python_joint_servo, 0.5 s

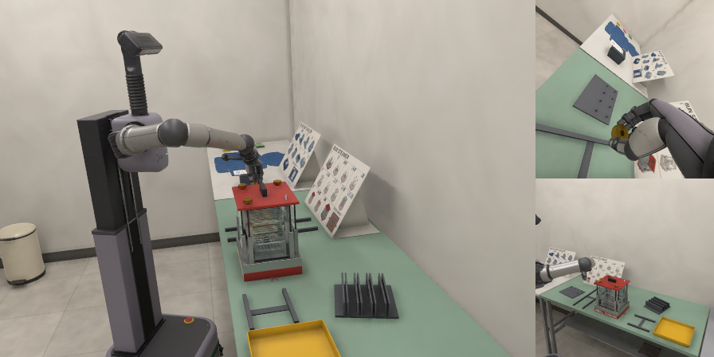R joints 105 31 64 97 -55 -39 -39, 471 47 985, 0 1 -100, 7 100 1, 19, tips 13 24 104, 17 55 105, 3 56 105, -10 49 102. Torso joints 822. Base. Camera 929 -1540 1503, -23 93 -29, 97 23 -6
arm.servo_j([1.840, 0.543, 1.120, 1.698, -0.960, -0.678, -0.676])
arm.gripper.move(0.019)
arm.move_thumb(0.013, 0.024, 0.104)
arm.move_index(0.017, 0.055, 0.105)
arm.move_middle(0.003, 0.056, 0.105)
arm.move_ring(-0.010, 0.049, 0.102)
torso.move(0.822)
base.move(0.000, 0.000, 0.000)

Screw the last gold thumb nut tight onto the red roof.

arm.servo_j([2.041, 0.752, 1.090, 1.568, -0.883, -0.857, -0.586])
arm.gripper.move(0.004)
arm.move_thumb(0.015, 0.049, 0.094)
arm.move_index(0.017, 0.039, 0.099)
arm.move_middle(0.003, 0.046, 0.102)
